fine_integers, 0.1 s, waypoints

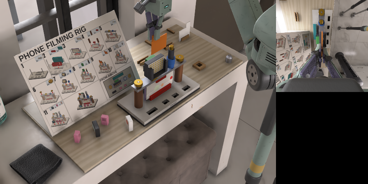R 534 215 316, 1 0 -100, -100 -4 -1, 2. Base. Camera -235 953 1039, 56 -48 -68, -65 -76 0
53390,21533,31591,-22616,21791,-122,189,0,0,0

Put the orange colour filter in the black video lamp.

52343,23017,29796,-22929,21502,-27,45,-35,35,1
